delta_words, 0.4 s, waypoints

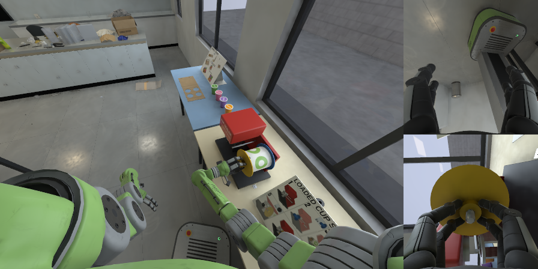R 228 705 348, 94 2 34, -2 100 -1, 29, tips 19 -22 145, 18 23 146, -18 19 145, -18 -19 145. L -367 969 160, 22 82 -53, 98 -18 12, 126, tips 18 74 147, 18 -74 147, -18 -74 147, -18 74 147. Base. Camera 1654, 0 78 62, 100 0 0

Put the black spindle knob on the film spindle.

R left 44 up 12 near 10 tipnear 1 open 21t499489501i500511500m500513501r500487501 L right 0 B500500500
